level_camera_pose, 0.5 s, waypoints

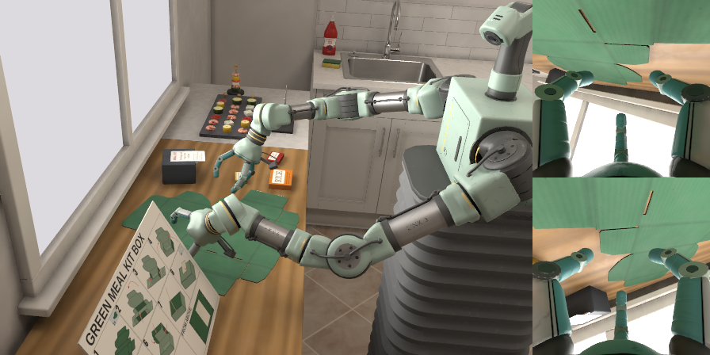R -73 815 1447, -45 87 -20, -61 -46 -64, 84, tips 0 -51 147, 43 25 147, -43 25 147. L -170 811 1147, -51 65 56, -16 57 -81, 85, tips 0 51 147, 43 -25 147, -44 -25 147. Base. Camera 1765, 2 48 88, 100 -5 0
R482704612455587480439454436084t500500500i500500500m500500500 L458703537449565556484557419085t500500500i500500500m500500500 B500500500

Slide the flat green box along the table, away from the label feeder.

R481706611455587480439454436085i500501500m500501500 L457706536449565556484556419085
